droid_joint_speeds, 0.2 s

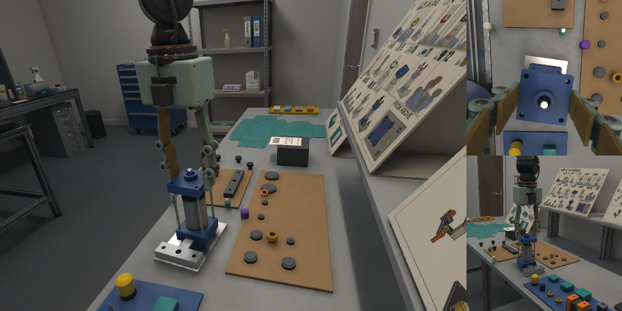R joints -14 27 120 0 32 131, 644 147 973, 1 0 -100, 89 -45 1, 75. Torso joints 99. Camera 707 -368 1248, 6 91 -42, 99 -9 -5

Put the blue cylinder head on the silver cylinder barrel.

[0.00, 0.09, 0.04, 0.00, -0.13, 0.00, 0.63, 0.000]
